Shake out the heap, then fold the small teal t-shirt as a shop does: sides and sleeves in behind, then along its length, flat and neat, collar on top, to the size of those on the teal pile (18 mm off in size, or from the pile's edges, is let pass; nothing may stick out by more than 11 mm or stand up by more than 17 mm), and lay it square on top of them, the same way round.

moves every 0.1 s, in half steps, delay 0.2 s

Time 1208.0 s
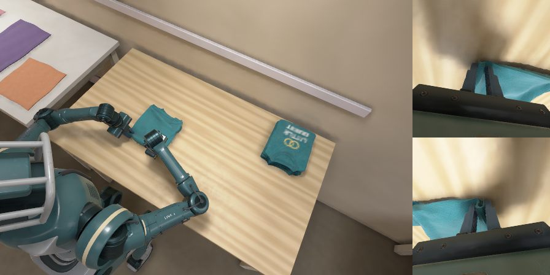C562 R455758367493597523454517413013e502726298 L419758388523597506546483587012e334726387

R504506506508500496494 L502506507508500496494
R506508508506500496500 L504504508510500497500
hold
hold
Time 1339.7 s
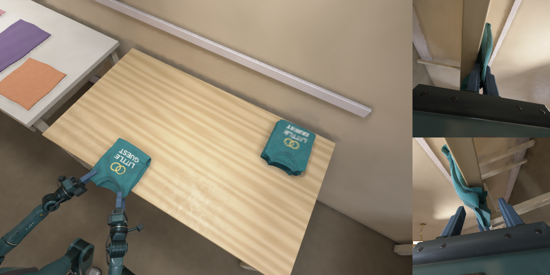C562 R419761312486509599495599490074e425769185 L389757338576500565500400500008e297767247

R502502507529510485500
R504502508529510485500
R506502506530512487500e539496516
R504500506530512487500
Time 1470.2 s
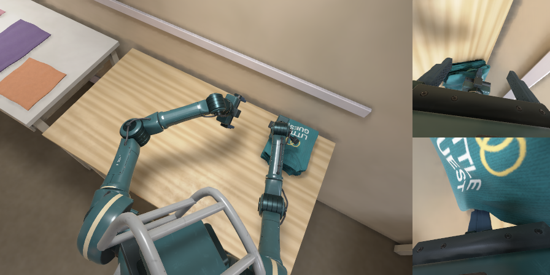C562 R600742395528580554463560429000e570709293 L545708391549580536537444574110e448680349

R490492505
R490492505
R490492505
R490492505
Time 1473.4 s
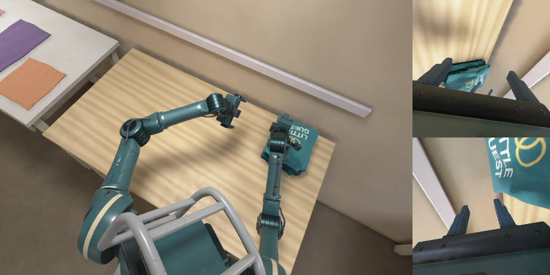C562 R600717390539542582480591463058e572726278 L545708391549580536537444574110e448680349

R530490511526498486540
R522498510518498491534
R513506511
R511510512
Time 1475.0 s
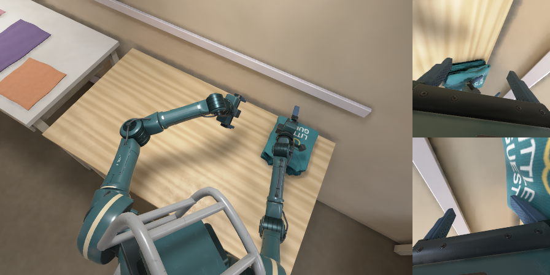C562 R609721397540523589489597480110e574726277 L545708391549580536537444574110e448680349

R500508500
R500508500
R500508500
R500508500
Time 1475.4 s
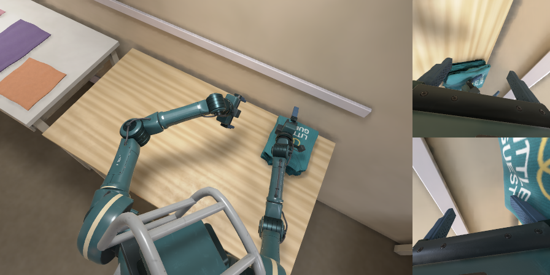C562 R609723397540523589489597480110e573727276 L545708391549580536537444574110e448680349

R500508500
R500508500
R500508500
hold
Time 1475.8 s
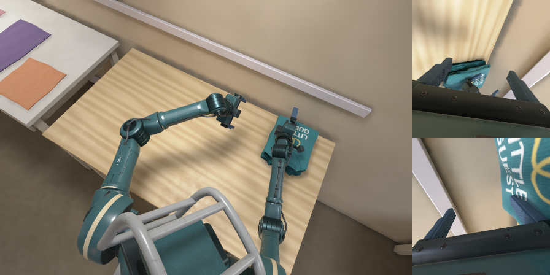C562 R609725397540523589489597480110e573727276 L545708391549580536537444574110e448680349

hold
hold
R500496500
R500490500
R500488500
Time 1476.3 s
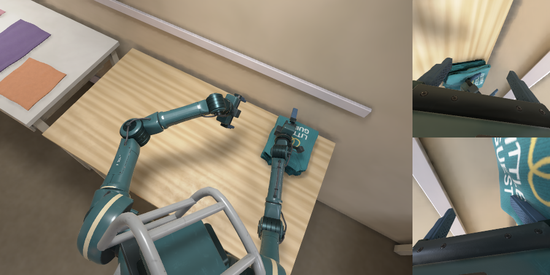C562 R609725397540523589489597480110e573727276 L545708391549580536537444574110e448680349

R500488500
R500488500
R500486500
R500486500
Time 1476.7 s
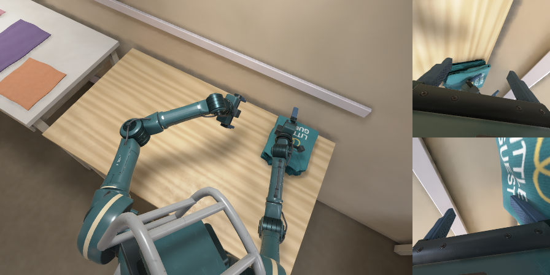C562 R609723397540523589489597480110e573727276 L545708391549580536537444574110e448680349

R500488500
R494488492
R491488482
R489488477
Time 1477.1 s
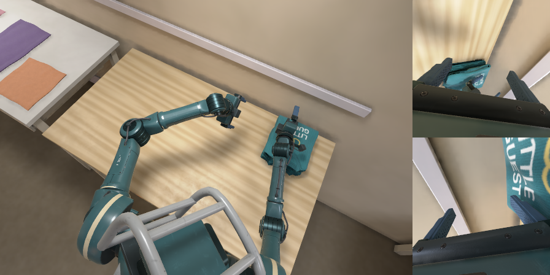C562 R609720397541523589489597480110e574726276 L545708391549580536537444574110e448680349

R489488477e495514485
R488488479e493512485
R487488476e495514483
R480494459e494524468
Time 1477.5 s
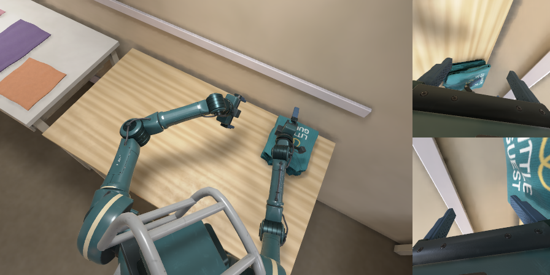C562 R607718392540523589489597480110e573729273 L545708391549580536537444574110e448680349

R470500441e488536451
R465502430e484538443
R465504430e483534441
R465504430e483530441
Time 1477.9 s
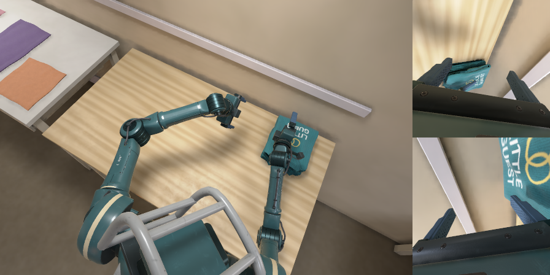C562 R601717382540523589489597480110e571736264 L545708391549580536537444574110e448680349

R463504430e480528442
R463504430e478526441
R463504432e476524441
R465504432
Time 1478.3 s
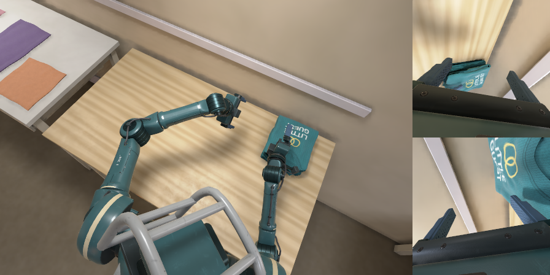C562 R594717366540523589489597480110e567742251 L545708391549580536537444574110e448680349

R464506434501500498500
R473520450
R482536468503498499500
R487544476504496499500
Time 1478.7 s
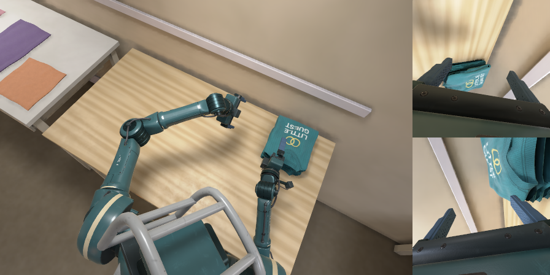C562 R587718354540522589490597480110e563745241 L545708391549580536537444574110e448680349

R487546476
R488544474503498499500
R487544476503496499500
R487544476503496497500
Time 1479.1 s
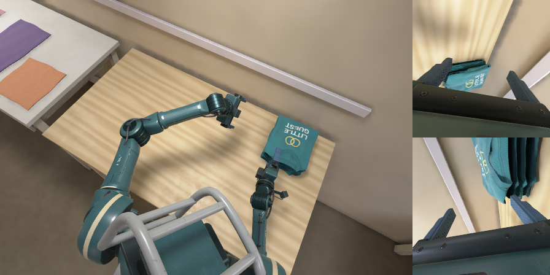C562 R583727347539520590491598482110e559746227 L545708391549580536537444574110e448680349

R488542479
R492526487502498501500
R498510495
hold
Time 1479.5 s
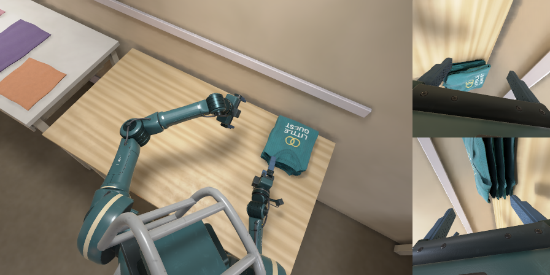C562 R581736342537518591492598484110e555746220 L545708391549580536537444574110e448680349

hold
R520476492492500504500 L495496485502500501500
R540454484485500507500 L487490472504500499500
R546444478481498510500e588484516 L484488467507500498500
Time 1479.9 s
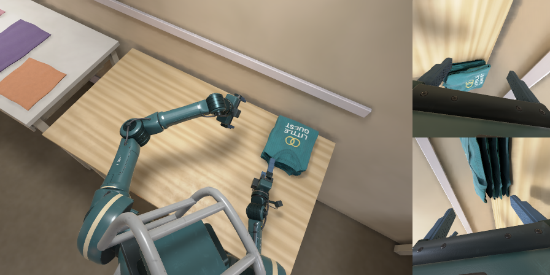C562 R581737342536518591491598484110e558746220 L545708391549579536537444574110e448680349

R544446477481498512500 L484488467507500498500
R543446479481498510500 L482488466505498498500
R545444480481498510500 L485488465505498498500
R546444478481498512500 L485488465505500498500
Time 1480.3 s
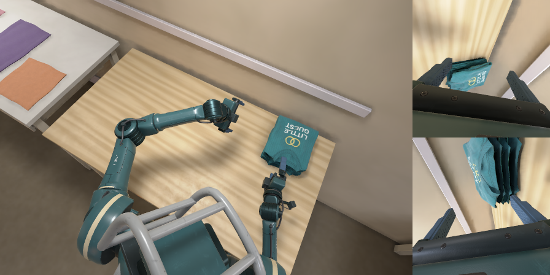C562 R590725337533533588485594470110e576742223 L542706383550577540536440571110e442681349

R544444477481498512500 L484488467504500499500
R542446477481498510500e561464538 L484488467504498499500
R542444477481498510500e556460541 L484488467507498498500
R544444477481498512500 L484488467507500498500
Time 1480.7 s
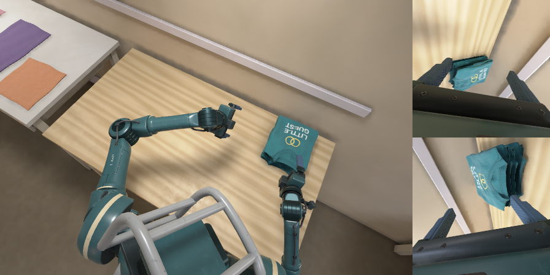C562 R599713332529548583478588457110e591734231 L538703376550575543535437569110e438681349

R539450480483498511500 L486490467504500499500
R524468487489498507500 L492494480
hold
R502500501 L500500500
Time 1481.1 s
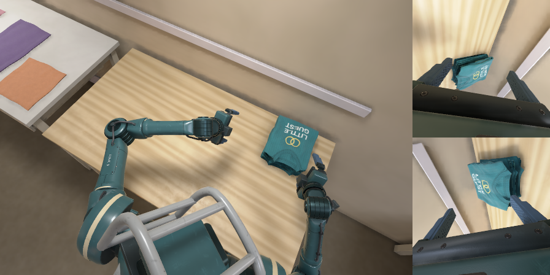C562 R608702327523560576472579446110e601726238 L535701369551572547534433566110e435680348

hold
hold
hold
hold
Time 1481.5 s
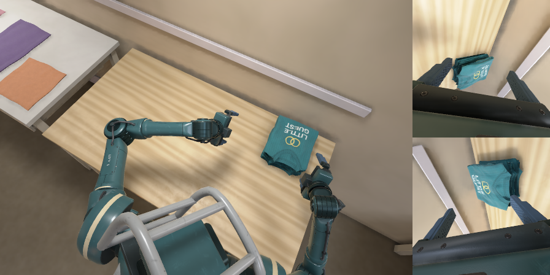C562 R608702327523561576472579445110e602726238 L535700369551572547534433567110e435680348

hold
hold
hold
hold
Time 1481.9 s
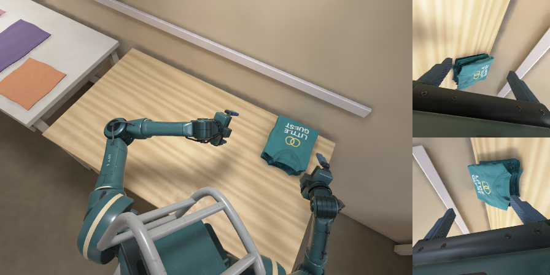C562 R608702327523561576472579445110e601726238 L535700369551572547534433567110e435680348

hold
hold
hold
hold
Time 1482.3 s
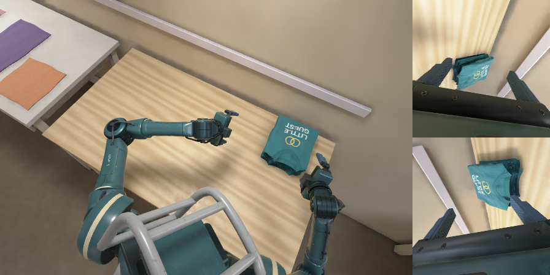C562 R608702327523561576472579445110e601726238 L535700369551572547534433567110e435680348

done
